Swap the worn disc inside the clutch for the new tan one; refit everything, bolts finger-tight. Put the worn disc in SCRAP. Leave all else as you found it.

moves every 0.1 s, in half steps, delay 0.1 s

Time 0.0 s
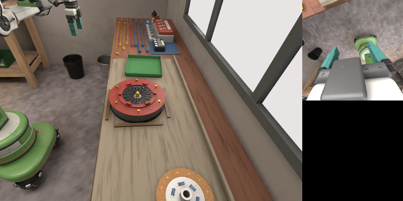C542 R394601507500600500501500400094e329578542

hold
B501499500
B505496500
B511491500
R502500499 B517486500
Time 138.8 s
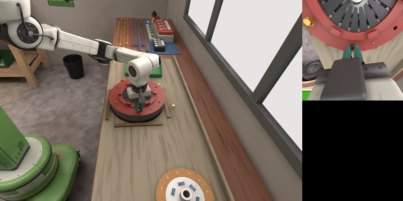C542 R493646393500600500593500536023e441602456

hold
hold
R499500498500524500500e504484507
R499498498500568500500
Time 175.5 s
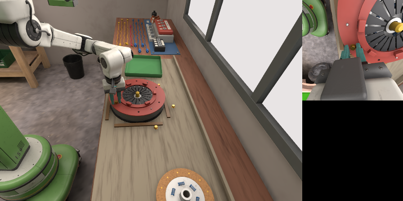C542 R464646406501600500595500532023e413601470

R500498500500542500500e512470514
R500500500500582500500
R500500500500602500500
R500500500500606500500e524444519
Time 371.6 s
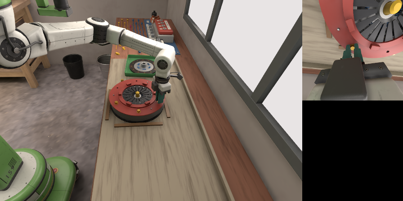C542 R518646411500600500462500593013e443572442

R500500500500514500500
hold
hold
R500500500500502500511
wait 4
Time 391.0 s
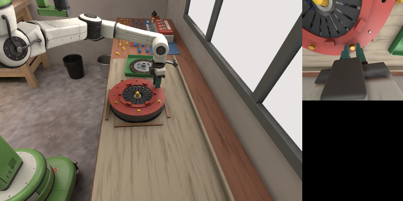C542 R515646443500600501471499596023e434570447

R499500498500476500500
R499500498500434500500e500498500
R500498500499400498500
R500498500499390498500e498500501
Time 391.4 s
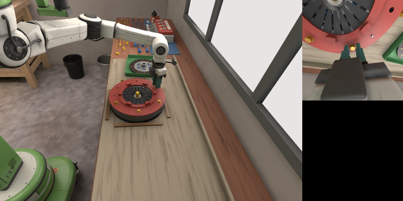C542 R515646443500600500435500576023e434570447

R498500501500388500500
R500500500500388500500
R500498500500388500500e502504499
R499500498500388500500
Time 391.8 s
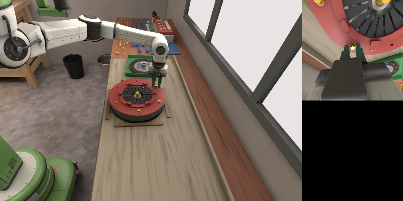C542 R515646443500600500400500506023e434572447

R500498500500388500500e497502500
R499500498500388500500
R500498500500388500500e500502500
R500500500500388500500
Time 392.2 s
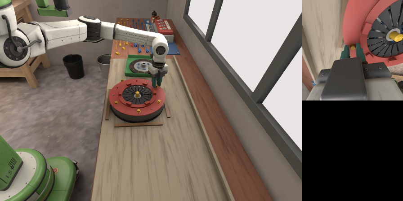C542 R515646443500600500427500432023e434572447

R500498500500388500500
R500498500500388500500e499504498
R500500500500388500500
R500500500500388500500e502504499
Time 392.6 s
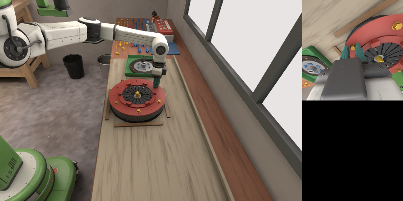C542 R515646443500600500498500400023e434574447

R499500498500388500500
R499498498500390500500e497504500
R500498500500388500500
R500500500500388500500
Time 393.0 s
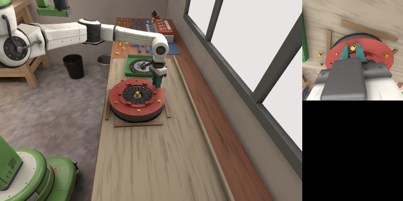C542 R515646443500600500571500429023e433575447

R500500500500388500500e499508498
R499500498500388500500
R500498500500388500500e497504500
R500500500500388500500
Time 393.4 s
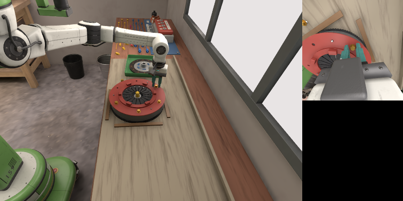C542 R515646443500600500600500502023e433577446

R500498500502388499500
R499498498502388499500e494508500
R499500498500412500500
R500500500500456500500
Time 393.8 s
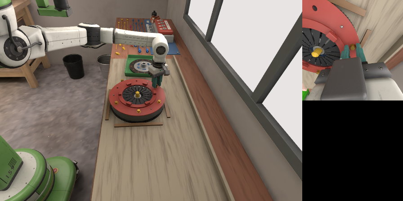C542 R515646443500600500572500570023e433579446

hold
R500498500
hold
R500498500500500500485
hold
R500500500
hold
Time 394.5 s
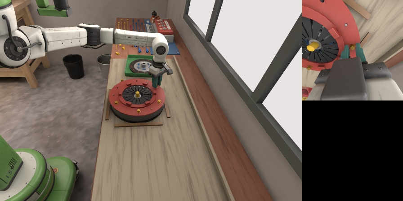C542 R515646443500600500568500573023e433579446

hold
hold
hold
hold
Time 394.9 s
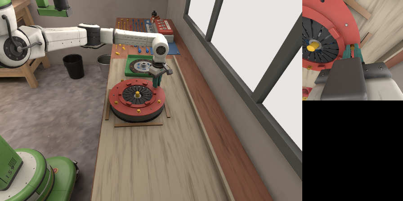C542 R515646443500600500568500573013e433579446

R500498500500508500500
R500500500500544500500
R501500502500586500500e501492502
R501500502500606500500
